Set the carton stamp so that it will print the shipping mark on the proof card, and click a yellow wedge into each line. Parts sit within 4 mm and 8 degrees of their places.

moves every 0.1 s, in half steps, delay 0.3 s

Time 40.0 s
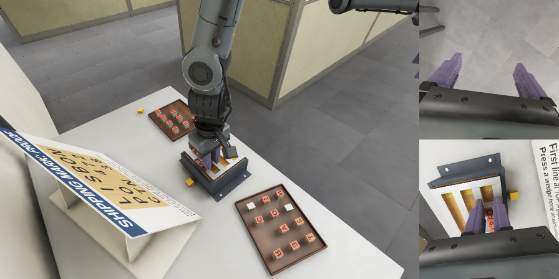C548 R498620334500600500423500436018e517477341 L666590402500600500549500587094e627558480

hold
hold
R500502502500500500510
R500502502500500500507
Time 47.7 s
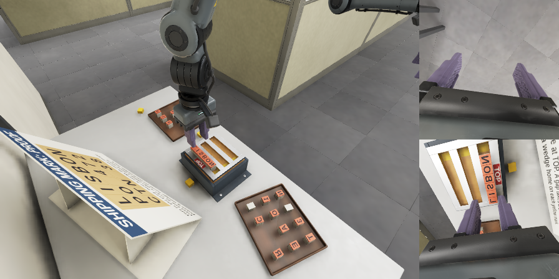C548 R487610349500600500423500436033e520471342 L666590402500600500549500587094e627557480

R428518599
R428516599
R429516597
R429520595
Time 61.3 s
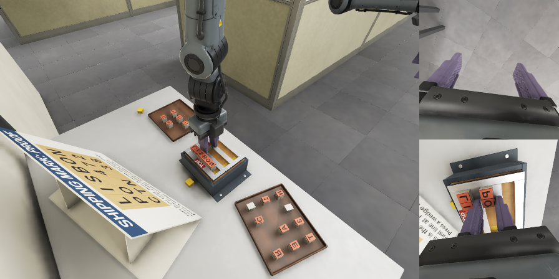C548 R497620349500600500577500564025e501474347 L666590402500600500549500587094e627558480

R564520410500520500500e492534492
R566536408500520500500
R566542408500520500500
R563546412500520500500
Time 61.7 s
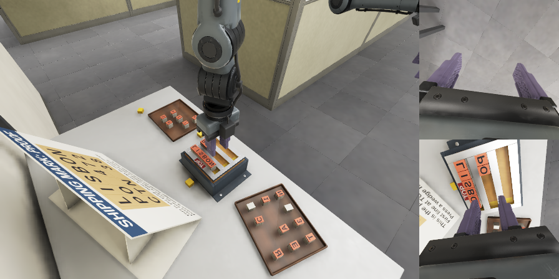C548 R505613338500600500582500557033e504468348 L666590402500600500549500587094e627557480

R558548417498518500500
R545546438498512500500
R527542461500508502500
R512534482500504502500
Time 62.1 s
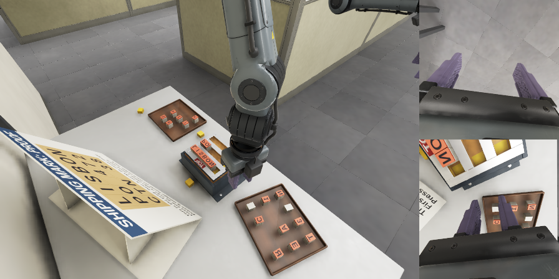C548 R519622317500600501590500544033e500484345 L666590402500600500549500587094e627557480

R503526497
R498514500
hold
hold
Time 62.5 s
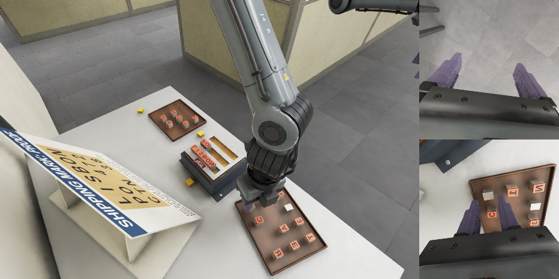C548 R526631308500600501593500537033e498503346 L666590402500600500549500587094e627557480

hold
R500510500500502500500
R500520498500504500500
R502522500
R500516500500502500478
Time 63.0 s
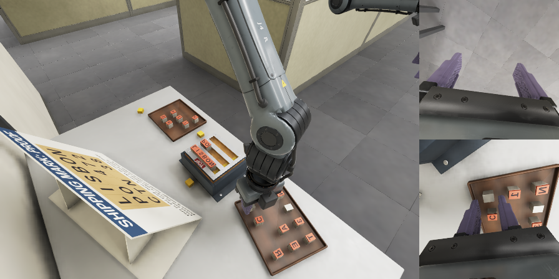C548 R526633308500600500593500537033e498505347 L666590402500600500549500587094e627557480

R500508500
hold
hold
hold
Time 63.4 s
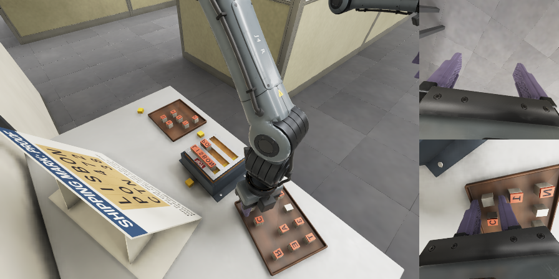C548 R526637308500600500594500535033e498510347 L666590402500600500549500587094e627557480

hold
hold
hold
R500494500
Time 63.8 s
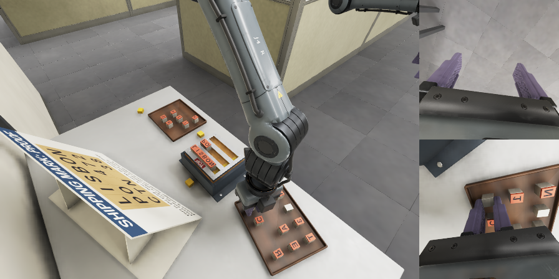C548 R526637308500600500594500535019e498511347 L666590402500600500549500587094e627557480

R498468502500498500490
R492438506
R480416526500492500500
R466408552500486500500
R447428580502480498500
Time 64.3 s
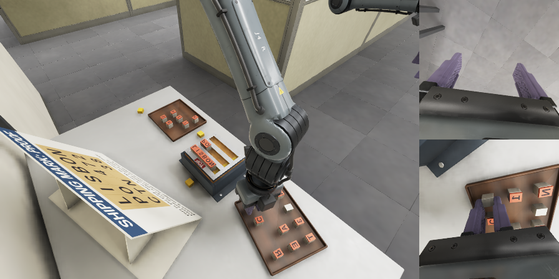C548 R526634308500600500593500536019e498507347 L666590402500600500549500587094e627557480

R432456599502476498500
R424478608500474500500
R427492606500474500500
R439508589500478500500
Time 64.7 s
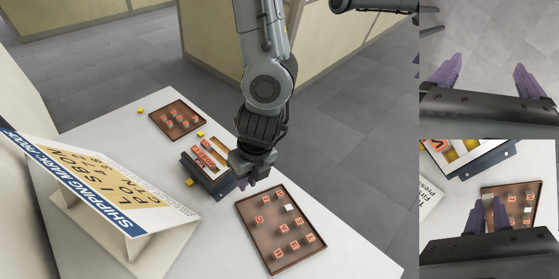C548 R518616318500600500589500545019e503477346 L666590402500600500549500587094e627557480

R454520567500484500500
R473526539502490500500
R491524512
R500514500
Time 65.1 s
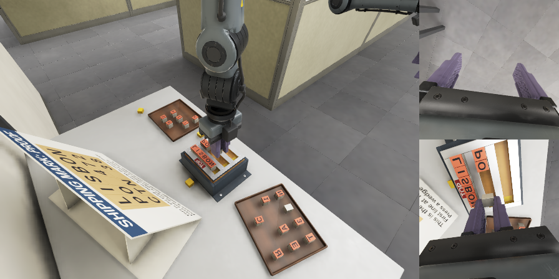C548 R503614341500600499579501561018e504469348 L666590402500600500549500587094e627557480

hold
hold
R500504500
R500506500
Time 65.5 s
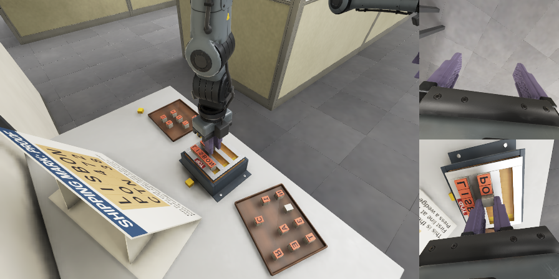C548 R500619346500600500577500564018e502473347 L666590402500600500549500587094e627557480

R500508500
R500510500
R500514502
R497514503
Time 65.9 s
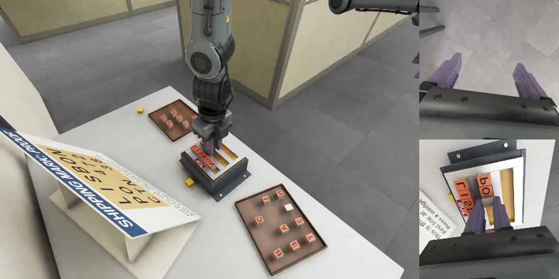C548 R500620346500600500577500564018e502474347 L666590402500600500549500587094e627557480

R498508502
hold
hold
R500502500500500500510
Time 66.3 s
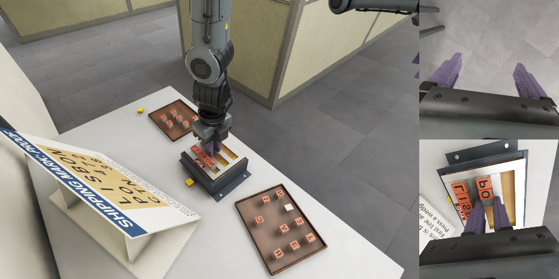C548 R499622346500600500577500564018e501476347 L666590402500600500549500587094e627557480

R500502500500500500507
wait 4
R498486502
R497460505
R484446525498500500508
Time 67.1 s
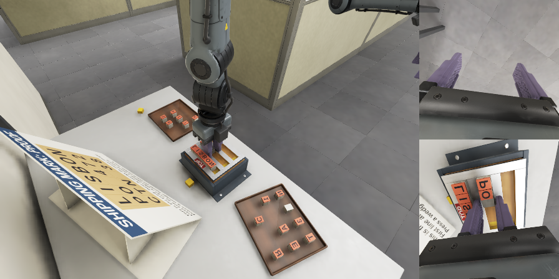C548 R499622346500600500577500564025e501477347 L666590402500600500549500587094e627557480

R462450559
R443472588
R434500600502498498500
R431520605
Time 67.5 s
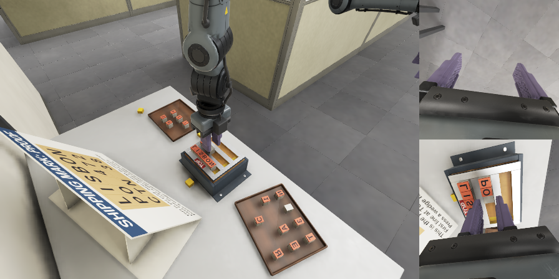C548 R498615349500600500577501564025e503470348 L666590402500600500549500587094e627557480

R431528605
R433530606
R433532606
R431534603
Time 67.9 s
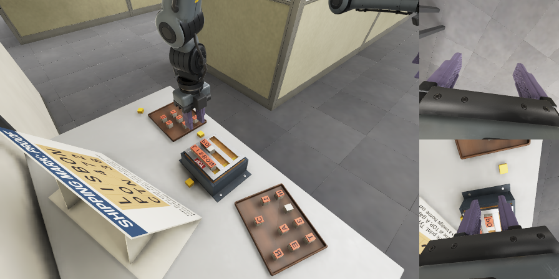C548 R484613370500600500576500565033e501473348 L666590402500600500549500587094e627557480

R434536602
R443538588
R456540566
R475538539498498502500
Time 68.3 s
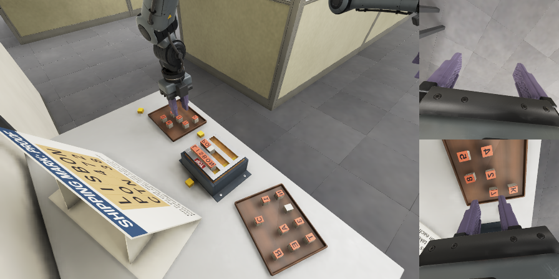C548 R469620393500600501576499565033e492494349 L666590402500600500549500587094e627557480

R490530516
R500520502500500500500
hold
hold
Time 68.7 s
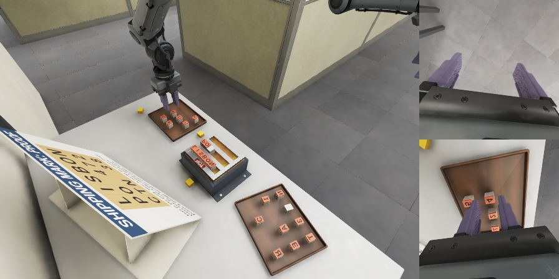C548 R459629409500600500576500565033e484512356 L666590402500600500549500587094e627557480

hold
R500514500500498500500
R500526500500496500500
R500526500
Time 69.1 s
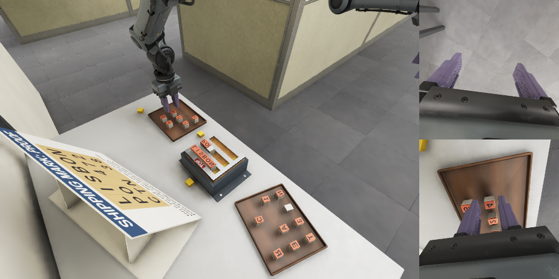C548 R459632409500600500576500565033e484514357 L666590402500600500549500587094e627557480

R500518498500500500478
R500510498
hold
hold
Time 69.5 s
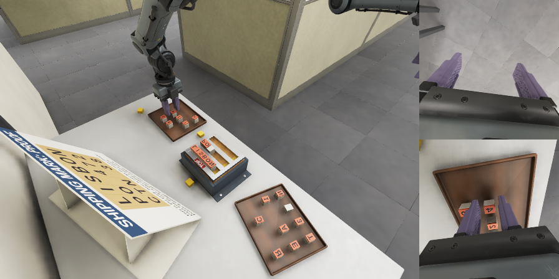C548 R459636409500600500574500567033e484517358 L666590402500600500549500587094e627557480

R500500500
hold
R500494500
R500468498500496500500
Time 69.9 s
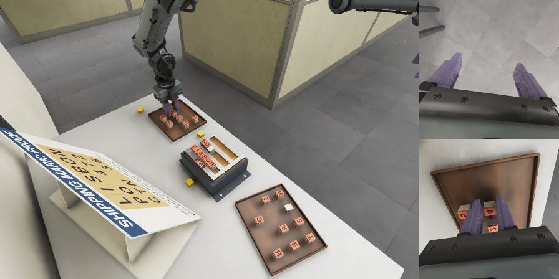C548 R459637409500600500575500567020e484518359 L666590402500600500549500587094e627557480

R503436495500490500490
R511408478500472500500
R523394462500452500500
R538408443500426500500
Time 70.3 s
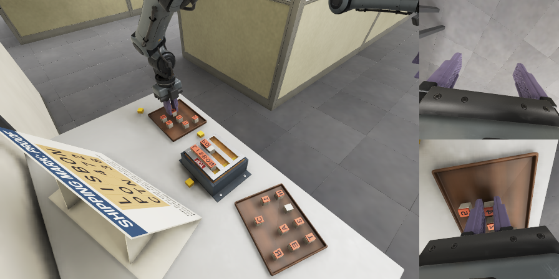C548 R459634409500600500574500567019e484516358 L666590402500600500549500587094e627557480

R548434431500406498500
R552460426500398498500
R550478423500396500500
R552484424500394500500
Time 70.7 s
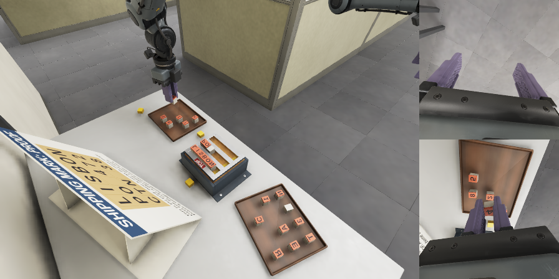C548 R464613401499600500545500589018e490496350 L666590402500600500550500587094e627557480

R552486424500394500500
R550486423500396500500
R550486423500396500500
R550486423500396498500e552458497
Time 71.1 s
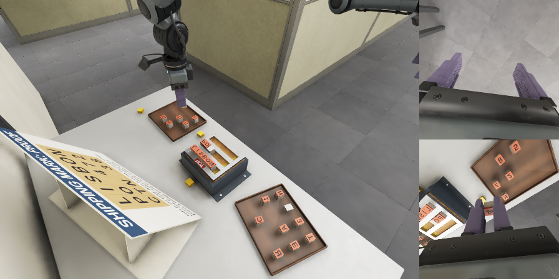C548 R475607384500600500467500594018e501477346 L666590402500600500549500587094e627557480

R550486423500396500500
R550490423500396500500
R550498423500396500500
R549520427500398500500
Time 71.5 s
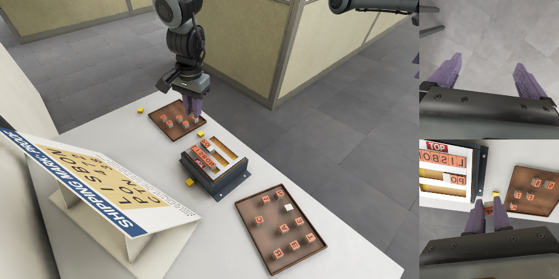C548 R487604367500600500409500542018e512466346 L666590402500600500549500587094e627557480

R546542433500408500500e518530484
R531560454498436498500e496550481
R516566477498466498500
R504552493500488500500
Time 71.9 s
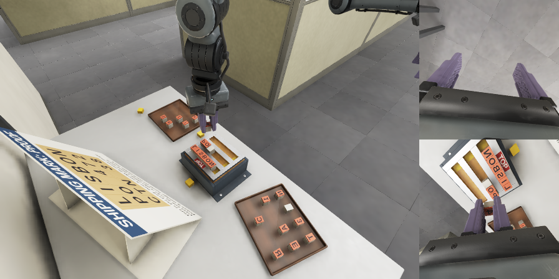C548 R498604349500600500407500464018e520462345 L666590402500600500549500587094e627558480

R500530498
R500514498
R500504500
hold
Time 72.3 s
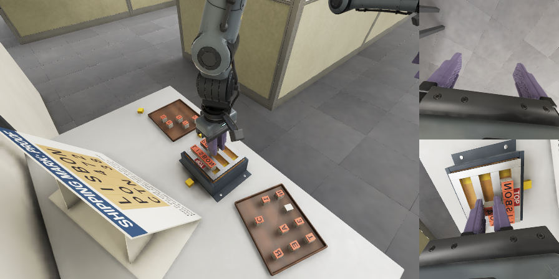C548 R502617343500600500423500436018e517473342 L666590402500600500549500587094e627557480

hold
R500502500500498500500
R498506502
R498510502
R500510502
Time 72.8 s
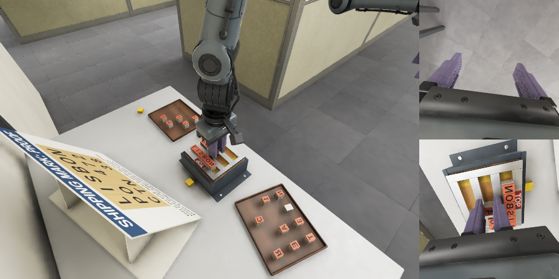C548 R502619343500600500423500436018e516474342 L666590402500600500549500587094e627557480

R500512502
R498512502
R498508502
hold
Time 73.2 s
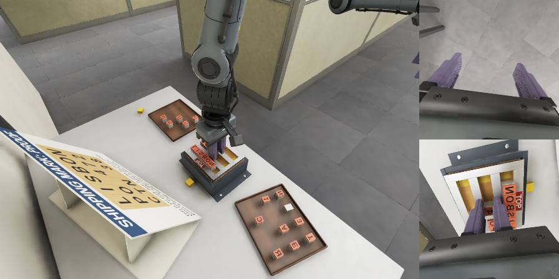C548 R502620343500600500424500436018e515476342 L666590402500600500549500587094e627557480

hold
R500502500500500500510
R500502500500500500507
hold
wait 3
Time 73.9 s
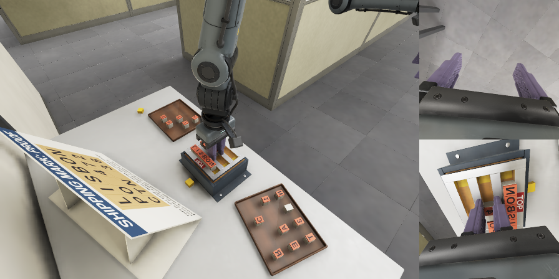C548 R502622343500600500424500435018e514477342 L666590402500600500549500587094e627557480

R500488502
R497466505
R484458523500502500508
R467468556
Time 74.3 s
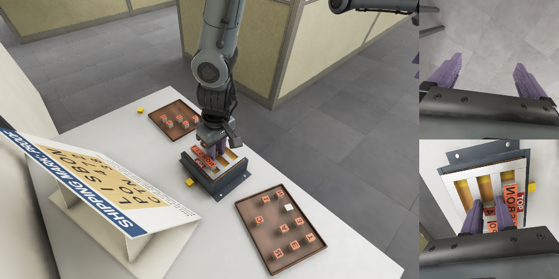C548 R502622343500600500424500436025e513478342 L666590402500600500549500587094e627557480

R452488584
R445510596500502500500
R443524600
R441530599500502500500
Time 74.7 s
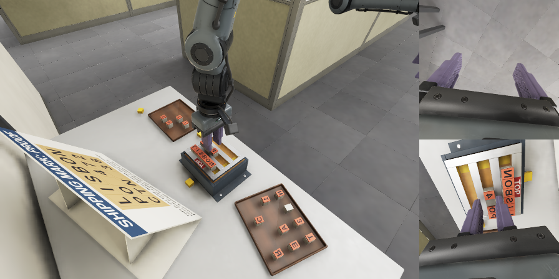C548 R498615349500600500423500436025e517472342 L666590402500600500549500587094e627557480

R443532596
R444536592500502500500
R454538578
R469540555
